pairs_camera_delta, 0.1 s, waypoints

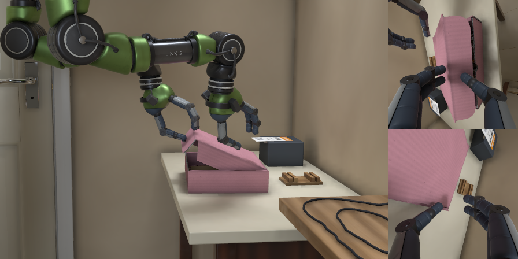R 123 16 1476, 45 69 57, 65 -69 32, 39, tips 0 -29 145, 12 27 147, -12 27 146. L -17 3 1572, 68 73 -6, -69 67 26, 28, tips 0 23 145, 12 -22 146, -12 -22 147. Base. Camera 366, 1 -99 -14

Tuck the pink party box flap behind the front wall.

R: position x=+42 y=+9 z=+53 rotation rx=+5.4 ry=+11.5 rz=+7.1 grip=-1 thumb thumb_x=+0 thumb_y=+0 thumb_z=+0 index index_x=+0 index_y=+0 index_z=+0 middle middle_x=+0 middle_y=-1 middle_z=+0 | L: position x=+0 y=+1 z=+0 rotation rx=-0.1 ry=+0.0 rz=-0.1 grip=+1 thumb thumb_x=+0 thumb_y=+1 thumb_z=+0 index index_x=+0 index_y=+0 index_z=+0 middle middle_x=+0 middle_y=+0 middle_z=+0 | base forward=+0 left=+0 turn_left=+0.0
